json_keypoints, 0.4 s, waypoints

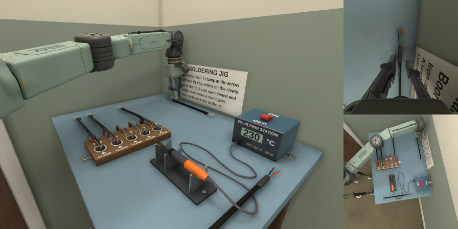R 905 254 46, 10 -1 -99, 99 -7 10, 24. Base. Camera 325 -343 283, 62 68 -38, 74 -68 0
{"arm": {"points": [893.5, 255.0, 165.5, 883.6, 255.4, 43.9, 927.3, 252.5, 48.3]}, "base": [0.0, 0.0, 0.000]}

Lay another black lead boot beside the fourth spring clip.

{"arm": {"points": [894.2, 253.0, 154.4, 884.2, 254.2, 32.8, 927.9, 251.3, 37.1]}, "base": [-0.3, -0.6, 0.000]}
